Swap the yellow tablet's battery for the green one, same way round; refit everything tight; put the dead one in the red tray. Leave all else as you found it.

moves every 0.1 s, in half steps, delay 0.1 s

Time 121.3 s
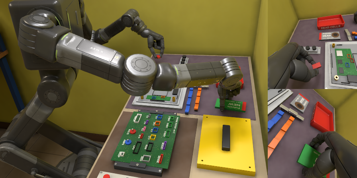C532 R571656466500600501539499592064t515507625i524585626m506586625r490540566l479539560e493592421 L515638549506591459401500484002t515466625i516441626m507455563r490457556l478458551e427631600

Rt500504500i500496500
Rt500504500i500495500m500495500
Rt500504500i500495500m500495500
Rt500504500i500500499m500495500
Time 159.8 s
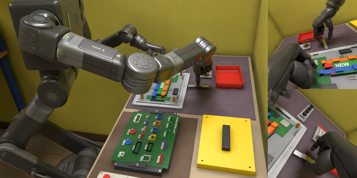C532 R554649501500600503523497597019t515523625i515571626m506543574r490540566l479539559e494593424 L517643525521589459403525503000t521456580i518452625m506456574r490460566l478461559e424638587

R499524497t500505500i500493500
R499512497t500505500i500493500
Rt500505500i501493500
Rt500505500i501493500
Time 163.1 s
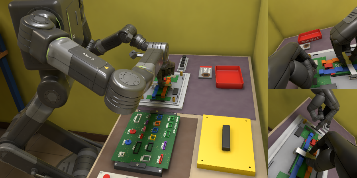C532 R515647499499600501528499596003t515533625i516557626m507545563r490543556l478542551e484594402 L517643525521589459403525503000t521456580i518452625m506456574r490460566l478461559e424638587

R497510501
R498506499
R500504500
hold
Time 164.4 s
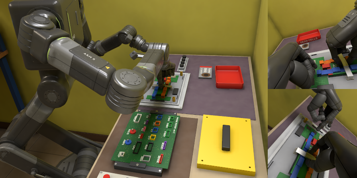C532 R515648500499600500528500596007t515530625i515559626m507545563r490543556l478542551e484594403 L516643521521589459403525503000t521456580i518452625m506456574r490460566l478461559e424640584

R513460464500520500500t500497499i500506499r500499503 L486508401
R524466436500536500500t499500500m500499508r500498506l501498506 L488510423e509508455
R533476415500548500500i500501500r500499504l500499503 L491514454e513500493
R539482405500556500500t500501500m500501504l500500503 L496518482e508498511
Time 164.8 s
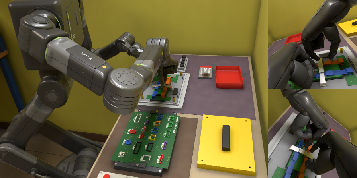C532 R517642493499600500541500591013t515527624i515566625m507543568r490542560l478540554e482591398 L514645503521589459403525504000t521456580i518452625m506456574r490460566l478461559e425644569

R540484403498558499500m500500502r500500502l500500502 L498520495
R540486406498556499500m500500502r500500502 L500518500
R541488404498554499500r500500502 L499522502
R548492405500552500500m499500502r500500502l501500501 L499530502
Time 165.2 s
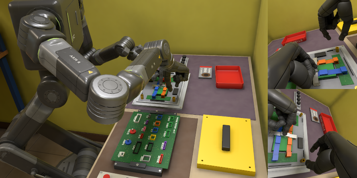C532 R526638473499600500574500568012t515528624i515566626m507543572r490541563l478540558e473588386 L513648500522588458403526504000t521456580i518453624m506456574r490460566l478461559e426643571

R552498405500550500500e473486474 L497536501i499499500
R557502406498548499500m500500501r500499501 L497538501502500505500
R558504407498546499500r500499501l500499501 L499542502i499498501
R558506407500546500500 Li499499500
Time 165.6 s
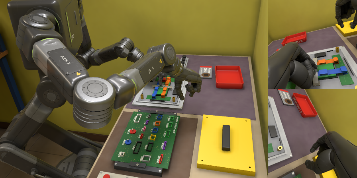C532 R535637454500600501593500538012t515528624i515566626m506543574r490541565l479540559e467586380 L513648500524587457404528503000t521456580i517454624m506456574r490460566l478461559e424643571

R557502408500546500500 Li499497501
R557502408497546501500
R558502407497546501500 Li499497501
R558504411500544500500e508494502 Li499497501
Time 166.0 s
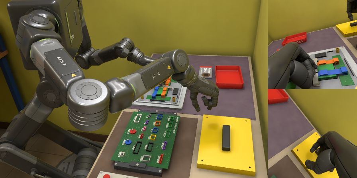C532 R547638434500600500600500505012t515528624i515566626m506543574r490540566l478539560e465586379 L514648500524587457404528503000t521456580i517454624m506456574r490460566l478461559e425643571

R554504414500542500500
R544502433500534500500 Li499496501
R530500455498524499500
R517500477498512499500
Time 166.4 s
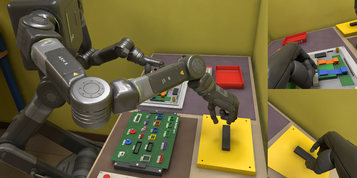C532 R557639417500600501597501477012t515528624i515566626m506543574r490540566l478539560e467585380 L514648500524587457404528503000t521456580i517454624m506456574r490460566l478461559e425643571

Li499495502
Li498494502
hold
Li499496501
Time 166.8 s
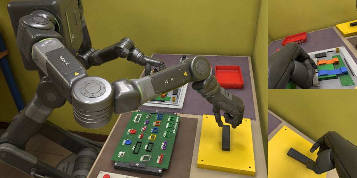C532 R558639414500600500596500471012t515528624i515566626m506543574r490540566l478539560e467585380 L514648500524587457404528503000t521456580i517453624m506456574r490460566l478461559e425643571

Li499496501
hold
R507502504 Li498494502
R507502504 Li498493502
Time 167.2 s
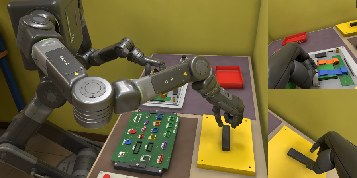C532 R559639414500600500596500472012t515528624i515566626m506543574r490540566l478539560e467585380 L514648500524587457404528503000t521456580i517453624m506456574r490460566l478461559e425643571

R507502504 Li498494502
Li499495501
Li499494501
Li499495501
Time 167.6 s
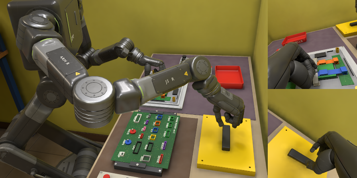C532 R559639414500600500596500472012t515528624i515566626m506543574r490540566l478539560e468586381 L514648500524587457404528503000t521456580i517453624m506456574r490460566l478461559e425643571

hold
Rt500497501i500505501m500500503 Li499496502
Rt500486502i501517502m499501518
Rt500472501i504529501m498521540
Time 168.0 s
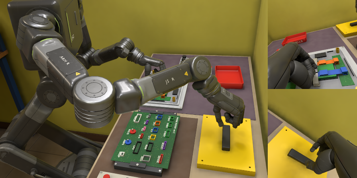C532 R559639414500600500596500472016t515526625i515570626m506543577r490540566l478539560e468586381 L514648500524587457404528503000t521456580i517453624m506456574r490460566l478461559e425643571

Rt500467498i504529498m498550545 Li499497501
Rt500475497i506521497m501558529 Li499499500
Ri505511497m502538508
Rt500495499m502518500
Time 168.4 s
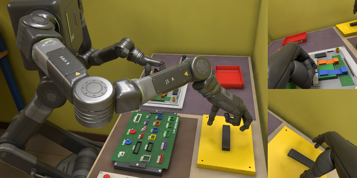C532 R559639414500600500596500472094t515490624i521604625m505596626r490540566l478539560e468586381 L514648500524587457404528503000t521456580i517453624m506456574r490460566l478461559e425643571

Li499500500
R503502499t500502500i501499500m500497500 Li500501500
R503508499t500507501i501494500m500489500 L495534502i500502500
R500518500t500512501i500491500m500488500 L495524502
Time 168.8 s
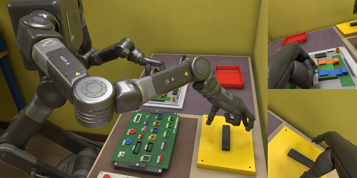C532 R559639414500600500596500472096t515490623i523600626m506602625r490540566l478539560e468586381 L514648500524587457404528503000t521456580i518454624m506456574r490460566l478461559e425643571

R500526500t500515501i500492499m500488500 L499508506i500504498
R497530501t500513500i500491499m500488500 L504490514502500508500i500502499
R499528502t500512500i500490500m500488500 L515474540501500510500
R498526504t500512500i500488500m500488500 L527462567500500512500
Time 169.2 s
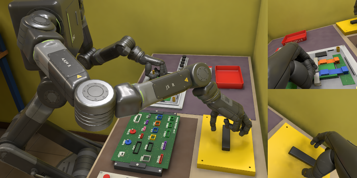C532 R559645414500600500596500472065t515507624i524588625m506585625r490540566l478539560e467587381 L514647502520589458403524504000t521456580i518455623m506456574r490460566l478461559e426643571

R499526502t500511500i500488500m500488500 L535462590501500514500i500499501
R500524500t500510500i500489500m500495500 L538466596501500514500e551468569
R500518500t500502500i500495500m500496500 L540466597501500514500i500498501
R499510502t500502500i500497500 L540468597500500516500
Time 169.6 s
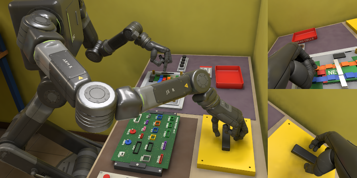C532 R559650414500600500596500472039t515520624i524573626m506574626r490540566l478539560e467590382 L521640520512590459401514504000t521456580i518454624m506456574r490460566l478461559e436639582

Ri500498500 L538468596500500516500
Rt500506499i500496499m500496499r500501498l500501498 L538468596500500516500
Rt500501500i500499500m500499500r500501500l501500500 L531472581499500513500
Rt500501500i500501500r500500501 L522480560500500509500
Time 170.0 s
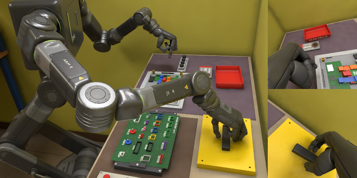C532 R559651414500600500596500472032t515523624i523570625m506570625r490541565l478539559e467590382 L529634539501591459400503504000t521456580i518453624m506456574r490460566l478461559e444631594

Rl500500501 L510488531
Rm500501500
L499498502
hold
hold
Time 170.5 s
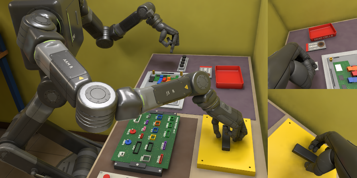C532 R559651414500600500596500472034t515522624i524572625m506571625r490540566l478539560e467590382 L531632545499591459400500504000t521456580i518453624m506456574r490460566l478461559e447628598

hold
hold
R496496500 L497500501
R494496499
R494496499 L499500502
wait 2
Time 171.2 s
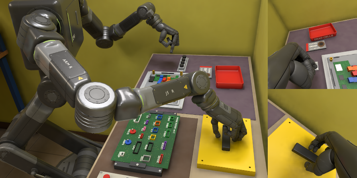C532 R558651414500600500596500472034t515522624i524572625m506571625r490540566l478539560e467590382 L531632545499591459400500504000t521456580i518453624m506456574r490460566l478461559e447628599

hold
Lt500500501i499498501
Lt500500512i498486503
Lt497514535i497466504
Lt495541541i498451500
Lt495553527i499455496l501500500
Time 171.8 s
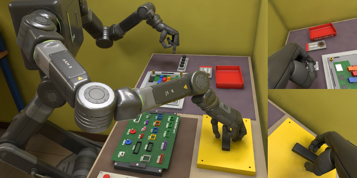C532 R558651414500600500596500472034t515522624i524572625m506571625r490540566l478539560e467590382 L531632545499591459400500504003t519462607i515431629m506456574r490460566l478461559e447628599

hold
Lt499520498
hold
hold
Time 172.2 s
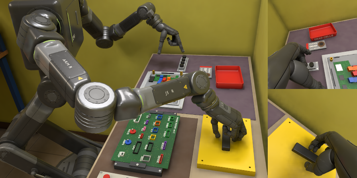C532 R558651414500600500596500472034t515522624i524572625m506571625r490540566l478539560e467590382 L531632545499591459400500504068t515511623i515399625m506456574r490460566l478461559e447628599

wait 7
Rt500504500i500496500m500496500
Rt500505500i500495500m500495500
Rt500505500i500495500m500495500
Rt500504500i500495500m500495500
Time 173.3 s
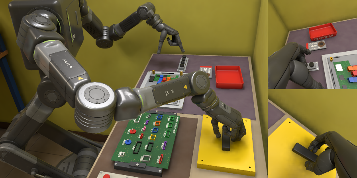C532 R558651414500600500596500472028t515525624i524568625m506568625r490540566l478539560e467590382 L531632545499591459400500504070t515512623i515399625m506456574r490460566l479461559e447628599

Rt500504500i500495500m500495500
Rt500504500i500495500m500497500
Rt500505499i500498499m500498499r500500499
Rt501512496i499496498m500495497r500500497l501500498
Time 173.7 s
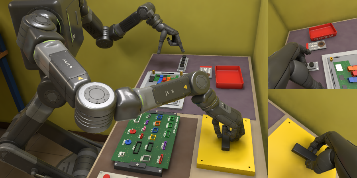C532 R558651414500600500596500472021t515528625i524564626m506564626r490540566l478539560e467590382 L531632545499591459400500504070t515512623i515399625m506456574r490460566l479461559e447628599

Rt502519494i499493497m499492496
Ri499492497r500500497l501500497
Ri499491498m500491497r500500497
R499490502m500491497r500500497l501500498
R498482504r500500497l500500498
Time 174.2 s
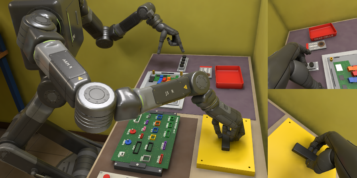C532 R558651414500600500596500472019t515530624i524564625m506564625r490540562l479539556e467590382 L531632545499591459400500504070t515512623i515399625m506456574r490460566l479461559e447628599

R498464512
R494448527r500500497l500500498
R492438552e519480506 L497498501
R484444578r500501498l500501498
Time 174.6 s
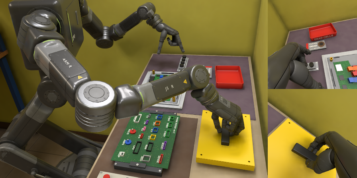C532 R558645416500600500596500472019t515529624i524563625m506564625r490540559l479539554e467588381 L531632545499591459400500504070t515512623i515399625m506456574r490460566l479461559e447628599

R477462599
R471478610
R469486615r499501499l500501499
R468490612e543512551
